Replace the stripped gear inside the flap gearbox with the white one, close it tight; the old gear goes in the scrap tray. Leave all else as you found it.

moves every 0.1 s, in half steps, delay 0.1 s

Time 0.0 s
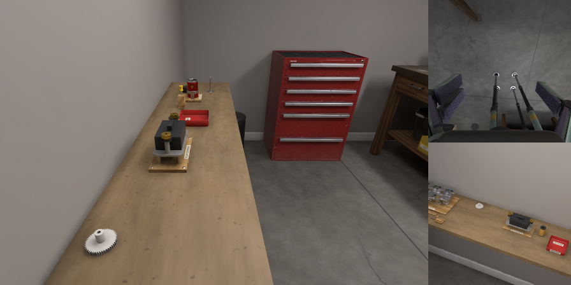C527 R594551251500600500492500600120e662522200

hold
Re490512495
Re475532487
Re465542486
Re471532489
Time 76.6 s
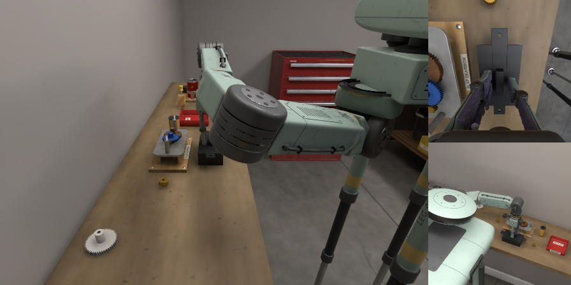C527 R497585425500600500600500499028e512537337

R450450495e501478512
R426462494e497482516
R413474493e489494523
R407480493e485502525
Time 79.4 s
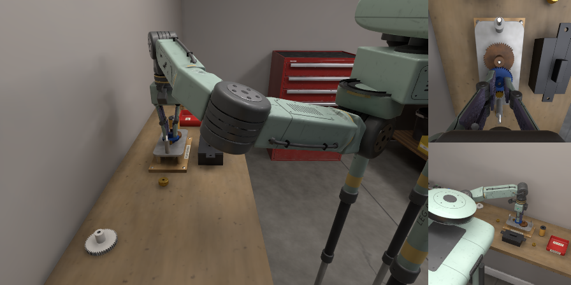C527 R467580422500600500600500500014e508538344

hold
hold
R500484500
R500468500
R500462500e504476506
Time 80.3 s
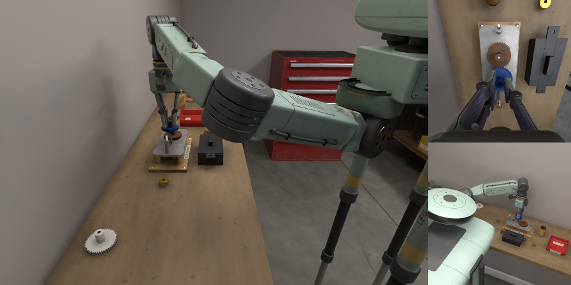C527 R467569421500600500600500499014e509533345

R553476435e543488436
R558506425
R558532429e550518421
R555554433e560506425
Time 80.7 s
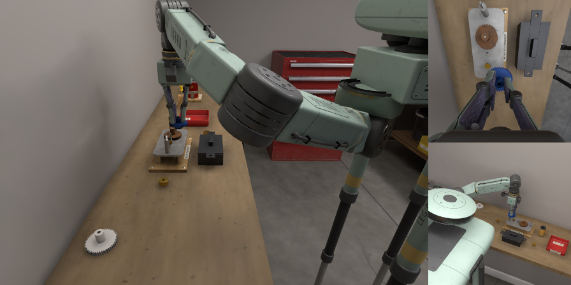C527 R477564410499600500600501500014e517531333

R551564437e562508429
R551568439e557530433
R547568443e553540439
R534566456
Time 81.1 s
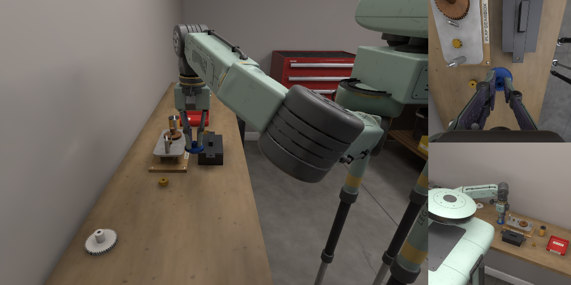C527 R488577396499600500600501500014e529535317

R521558475
R509538489
hold
hold
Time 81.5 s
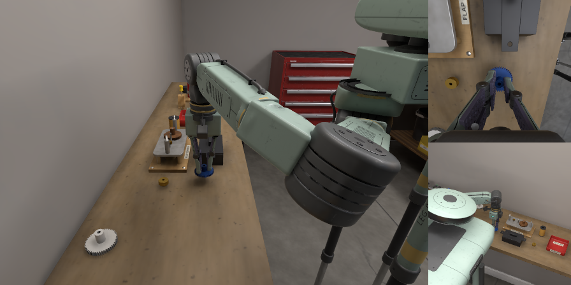C527 R493589389500600500600500499014e535542310

R500498500
R500500500
R500508500
R500516500
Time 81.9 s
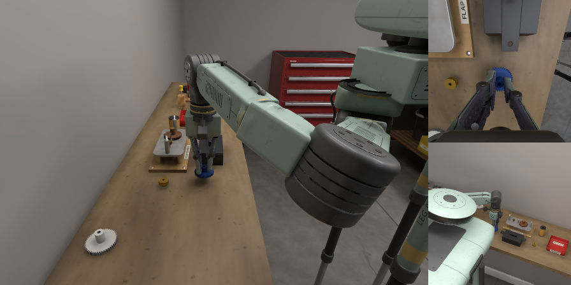C527 R493589389500600500600500500014e535542310

R500520500
R500518500
R500510500
hold
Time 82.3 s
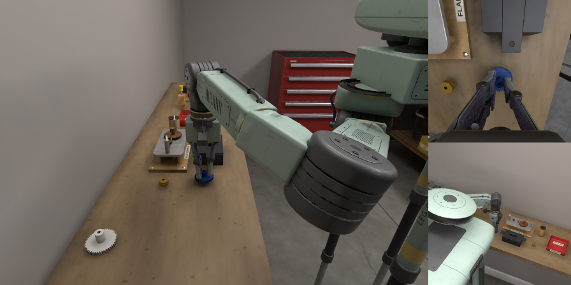C527 R493593389500600500600500500014e535544310

hold
R500502500500500500515
hold
hold
hold
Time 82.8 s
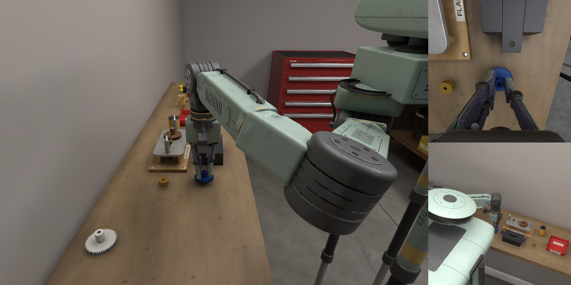C527 R493593389500600500600500500018e535545310

hold
hold
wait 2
R500472500e504480502
R498446504e500466508
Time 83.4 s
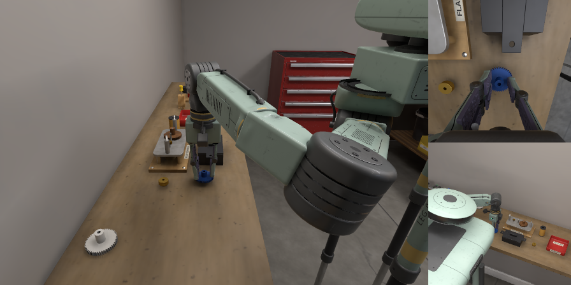C527 R493593389500600500600500500029e535545310

R487436523e479464525
R472438544e460462542
R461442560e449460557
R458448568e445462565
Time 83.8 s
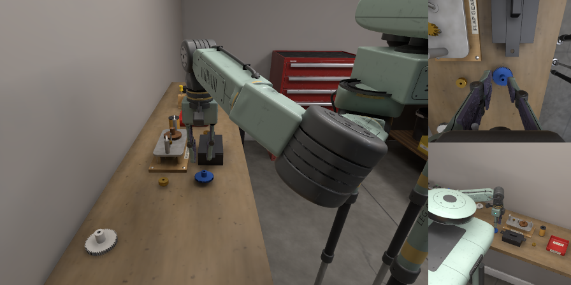C527 R490581394500600500600500500029e531537315

R456452572e448466569
R454456573e452468573
R454472575e454478573
R450488579e452488577
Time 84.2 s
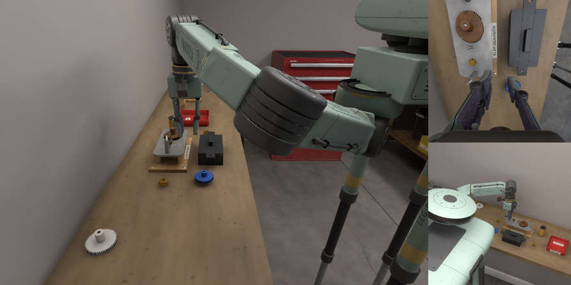C527 R481570409501600500600499500029e519529331

R448502581e454494581
R450512579
R463528560
R478538535
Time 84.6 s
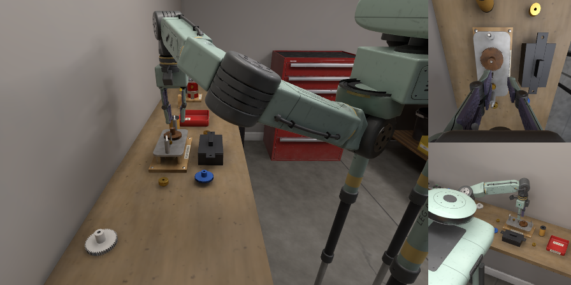C527 R470569427501600500600499499029e509528349

R489528515
R496512504
hold
hold
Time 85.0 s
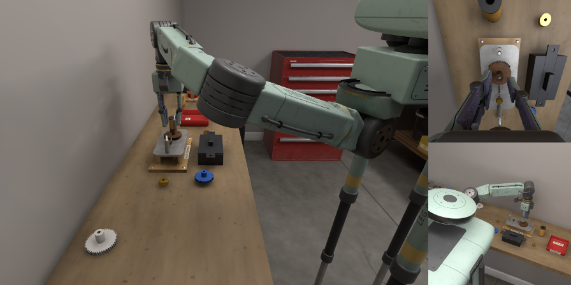C527 R467574432500600500600500500029e506531352

R500514500
R500526500
R500534500
R500530500e500508494
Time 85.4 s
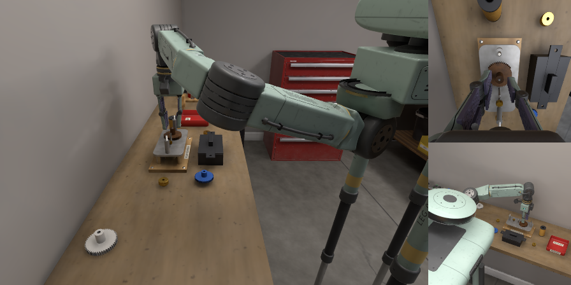C527 R467577432500600500600500500029e506532352

R500520500
hold
hold
R500498500500500500479
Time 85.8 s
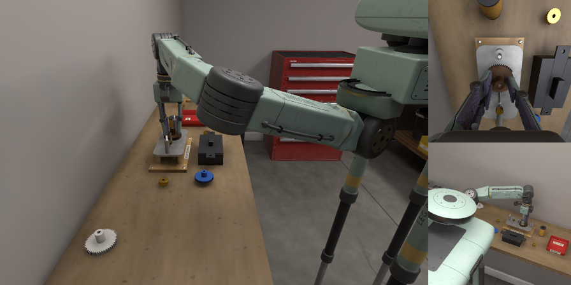C527 R467581432500600500600500500029e506533351

hold
R500500500
hold
hold
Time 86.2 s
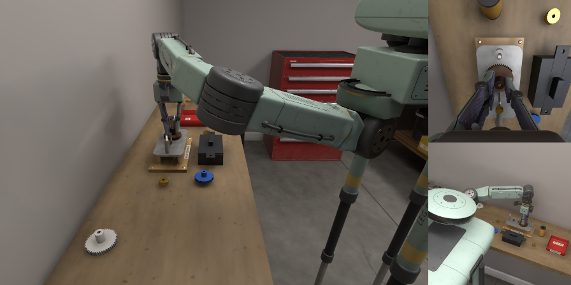C527 R467581432500600500600500500016e506533351

hold
hold
hold
hold
